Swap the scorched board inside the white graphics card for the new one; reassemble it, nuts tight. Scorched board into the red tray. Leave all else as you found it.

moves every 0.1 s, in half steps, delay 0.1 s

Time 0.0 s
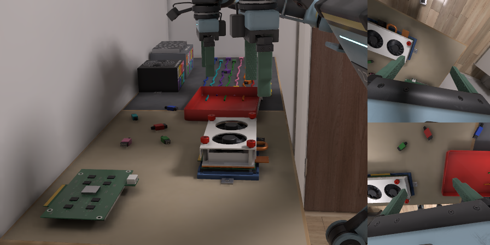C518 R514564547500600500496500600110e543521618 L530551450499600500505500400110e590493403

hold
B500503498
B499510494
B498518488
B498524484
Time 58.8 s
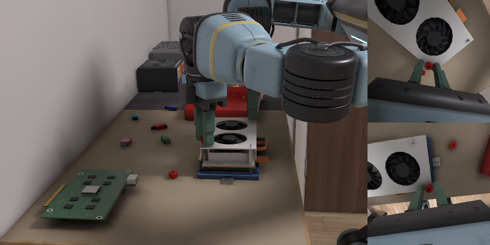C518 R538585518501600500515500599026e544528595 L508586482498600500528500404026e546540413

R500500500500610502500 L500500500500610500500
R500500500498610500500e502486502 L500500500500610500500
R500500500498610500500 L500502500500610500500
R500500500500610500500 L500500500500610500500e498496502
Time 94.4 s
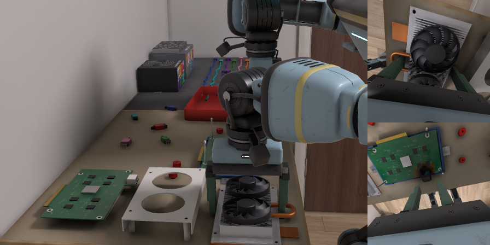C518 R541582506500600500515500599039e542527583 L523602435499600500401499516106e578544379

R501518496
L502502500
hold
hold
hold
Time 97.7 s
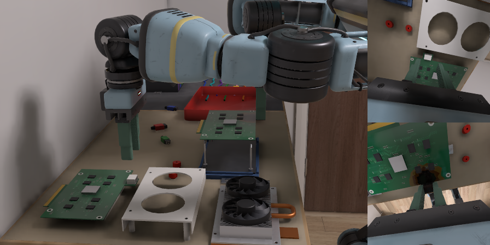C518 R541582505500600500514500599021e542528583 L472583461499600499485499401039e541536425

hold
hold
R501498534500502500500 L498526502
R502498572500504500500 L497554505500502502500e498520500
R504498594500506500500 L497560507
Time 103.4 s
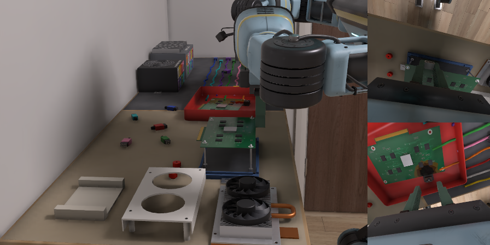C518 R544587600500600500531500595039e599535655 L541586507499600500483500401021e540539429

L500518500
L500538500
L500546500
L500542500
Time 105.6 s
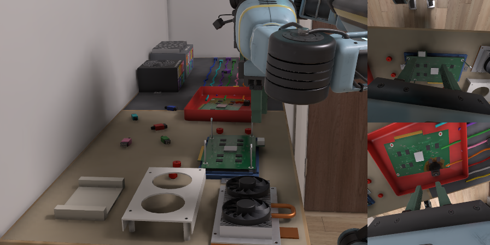C518 R542576592500600500526500597033e590531652 L539580498498600501458500409072e543536421

R488496459500496500500e463492479 L483500424500536498538
R488496459 L483500426498536498500
R488496457500498500500 L483500426498536500500
R488496457500496500500 L483500426500538500500
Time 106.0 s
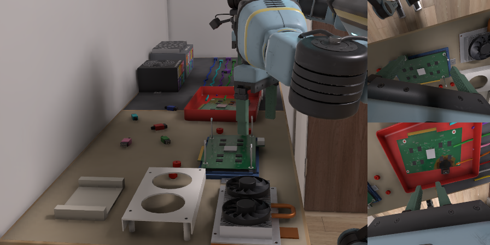C518 R539575582500600500524500597033e581529647 L535580482499600500435499424110e550538406

R488496457 L483500424500538500500
R488496459500496500500 L483500424500536500500
R488498459 L485500425500536500500e543496451
R488498459500498500500 L485500425500538500500e544494455
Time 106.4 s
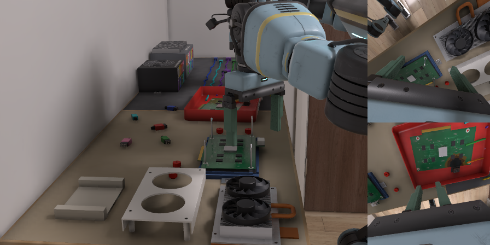C518 R536574573500600500521500598033e573528641 L531580465499600500416499445110e560538393

R488496459500496500500 L483500426500538500500e544498457
R488496461500496500500 L483500426500536500500
R489496465500496500500 L483500426498536500500
R491498469498496500500 L483502426498538500500
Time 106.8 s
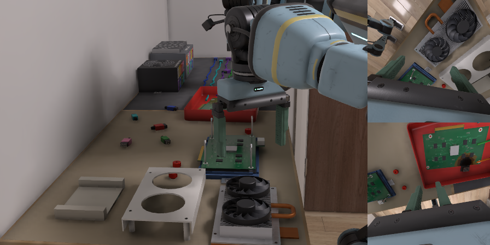C518 R534573565500600501519499598033e566527634 L527580449499600500404499471110e570538384

R492498471e480492477 L484504430500538500500
R492498473500496500500e483490480 L488516443500538502500
R493498477 L490528459500536502500
R495500482500496500500 L495534477500536500500
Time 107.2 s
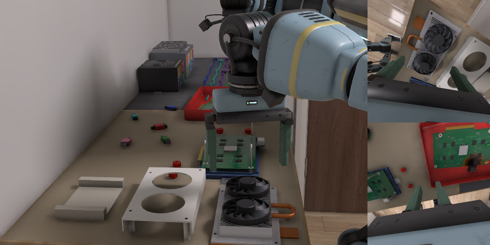C518 R532573559500600500516500599033e562526630 L524583436499600500400499499110e577540379

R496498486 L497528490498534500500
L500518498498522500500
R500498498 L500506500500508500500
L500500500
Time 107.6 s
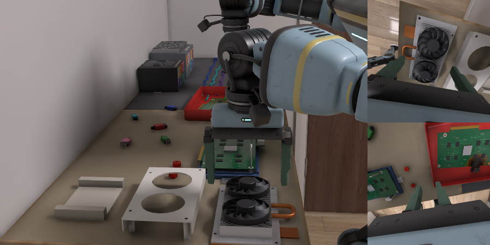C518 R532573557500600500515500599033e561525628 L523587435499600499401499516110e578541379

R500500500
L500504500
L500530500
L500558500e506512497
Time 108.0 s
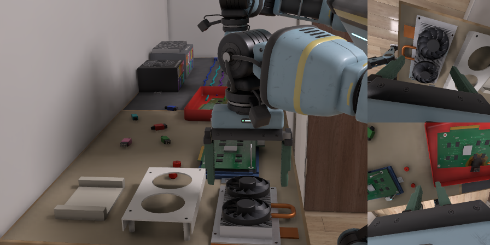C518 R532573557500600500515500599033e561525628 L523590435499600500401499516110e578542379

L500566500
L498556500
L500538500
L500518500
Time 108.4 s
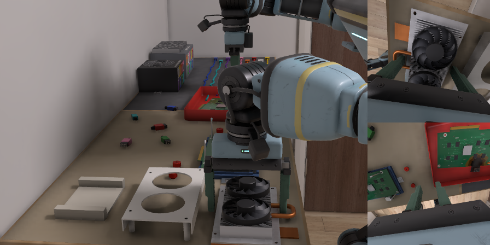C518 R532573557500600500515500599033e561525628 L523602435499600500401499516110e578545379

hold
hold
hold
L500500500500500500484
hold
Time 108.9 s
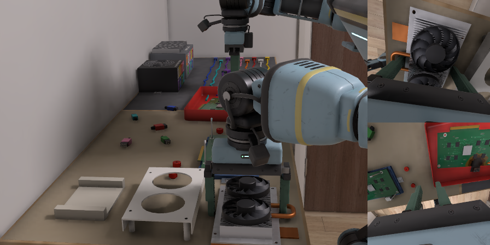C518 R532573557500600500515500599033e561525628 L523602435499600500401499516106e579545379

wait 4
L500494500
L500484500
L500462500
L498444502
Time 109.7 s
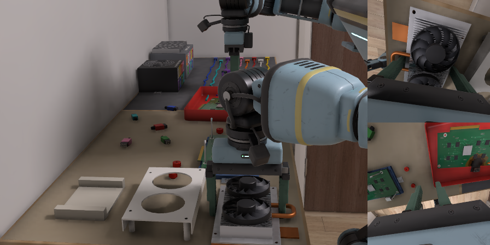C518 R532573557500600500515500599033e561525628 L523601435499600500401499516106e579545379

L500450502
hold
hold
R500500500
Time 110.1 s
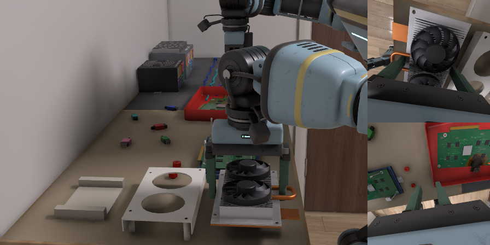C518 R532573557500600500515500599033e561525628 L523594435499600500401499516106e578543379

hold
L500488500
L500462500
L499434504
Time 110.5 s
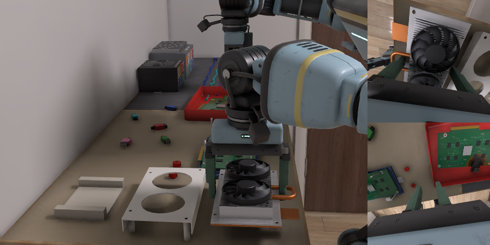C518 R532573557500600500515500599033e561525628 L523591435499600500401499516106e578542379

L499418520e479474511
L500418540e468470519
L500442567e454478531
L499472587e440492545
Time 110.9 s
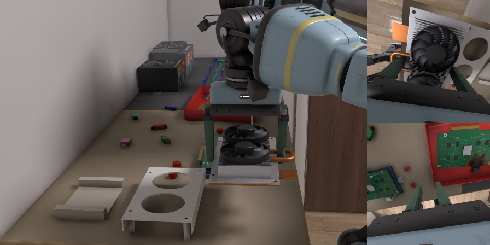C518 R532573557500600500515500599033e561525628 L523577441498600499401498516106e574538381

L498492597e437498552
L498494597e439496555
L498492599e439494566
L498494599e443492567
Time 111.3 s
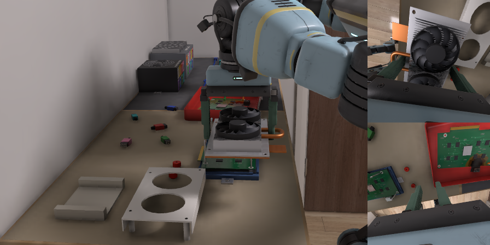C518 R532573557500600500515500599033e561525628 L523576464499600499401499516106e558537396

L498496599
L500496597
L500492597
L499496593
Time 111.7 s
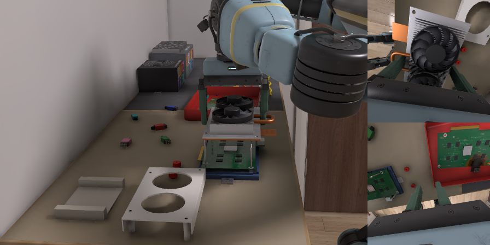C518 R532573557500600500515500599033e561525628 L523576486499600500401499516106e546536413

L499508575
L498520553
L500524524e493508519
L501520506e499506504
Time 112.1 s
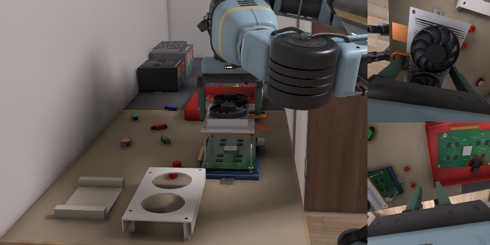C518 R532573557500600500515500599033e561525628 L523581499499600500401499516106e542538423

L502508498e501504496
Le501500496
hold
hold
L500494500
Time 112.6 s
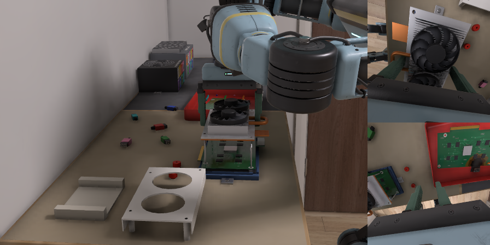C518 R532573557500600500515500599033e561525628 L523582498499600500401499516106e542539423

L500496500500498500500
L500502502
L500506502
L500506500
L502504500
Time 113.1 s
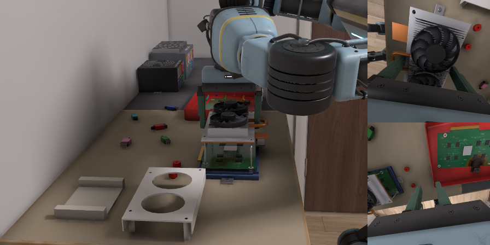C518 R532573557500600500515500599033e561525628 L523585499499600500401498515106e542540423

L502504500
L502506500
hold
hold
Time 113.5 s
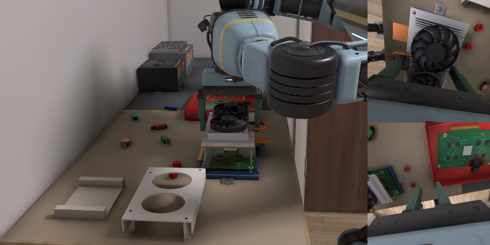C518 R532573557500600500515500599033e561525628 L523586498498600501401498515106e542541422

hold
hold
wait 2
L500492502
hold
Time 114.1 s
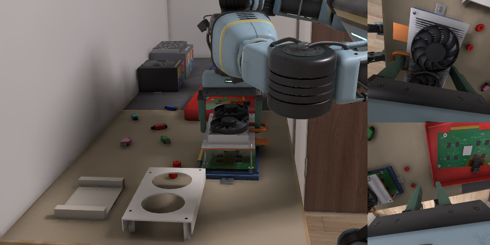C518 R532573557500600500515500599033e561525628 L523586498499600500401499515106e542541423

hold
L500510500
L500530500
L500540500
L500534502
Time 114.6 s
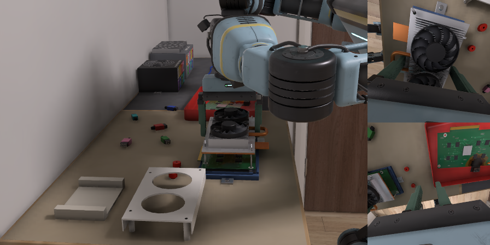C518 R532573557500600500515500599033e561525628 L523591498499600500401499516106e543545423

L500522502e500508502
L500510500
L500500500
L500504500500498500510
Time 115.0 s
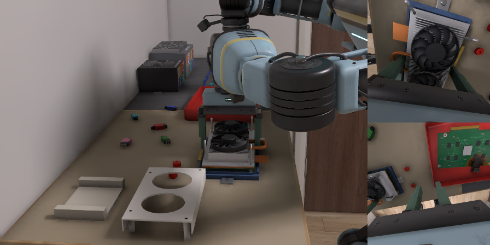C518 R532573557500600500515500599033e561525628 L523596499499600500401499516106e543546423

hold
L500502500
hold
hold
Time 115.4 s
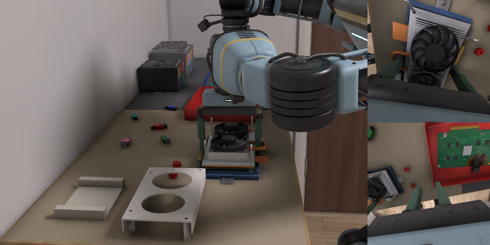C518 R532573557500600500515500599033e561525628 L523597499499600500401499515110e543546423

hold
hold
hold
L500502500
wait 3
L500488500
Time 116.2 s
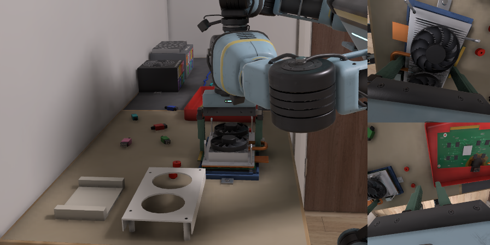C518 R532573557500600500515500599033e561525628 L523597499499600500401499515110e543547423

L500474500
L500450500
L500432500
L500436498e498462500
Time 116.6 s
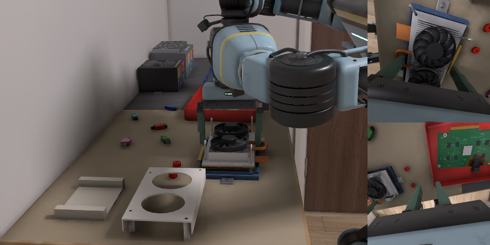C518 R532573557500600500515500599033e561525628 L523589498499600500401499515110e542542423

L495454493500498500460e500468498
L486468476500488500460
L478476461500476500460
L470484450500466500460
